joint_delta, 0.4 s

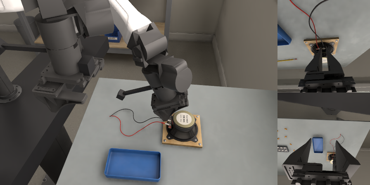R joints 41 12 82 88 91 38, 259 -98 1019, 0 -3 -100, -4 100 -3, 75. L joints 34 46 70 44 106 39, 492 27 848, 43 3 -90, -12 99 -2, 13. Camera 516 -370 1359, -18 68 -71, 97 23 -2

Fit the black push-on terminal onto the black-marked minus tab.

L504497497514500502500
